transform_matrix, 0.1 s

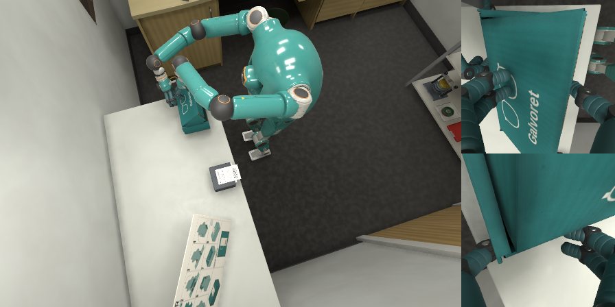R 555 -106 43, -13 50 -86, 17 86 48, 55, tips 0 -37 134, 12 36 135, -12 35 136. L 459 -64 136, 2 0 -100, -100 7 -2, 68, tips 0 44 141, 12 -41 143, -12 -41 143. Base. Camera 430 604 1145, -7 -28 -96, -96 29 -1
right matrix: -0.978 0.165 -0.127 0.555 0.081 0.863 0.498 -0.106 0.192 0.477 -0.858 0.043; gripper: 0.055; thumb: 0.000 -0.037 0.134; index: 0.012 0.036 0.135; middle: -0.012 0.035 0.136
left matrix: -0.065 -0.998 0.016 0.459 -0.998 0.065 -0.004 -0.064 0.002 -0.017 -1.000 0.136; gripper: 0.068; thumb: 0.000 0.044 0.141; index: 0.012 -0.041 0.143; middle: -0.012 -0.041 0.143
base: 0.000 0.000 0.000

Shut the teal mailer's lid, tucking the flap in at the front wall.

right matrix: -0.978 0.164 -0.128 0.554 0.080 0.863 0.498 -0.106 0.192 0.477 -0.858 0.043; thumb: 0.000 -0.036 0.134; middle: -0.012 0.036 0.135
left matrix: -0.064 -0.998 0.021 0.461 -0.998 0.064 -0.004 -0.064 0.003 -0.021 -1.000 0.132; gripper: 0.065; thumb: 0.000 0.040 0.142; middle: -0.012 -0.041 0.142
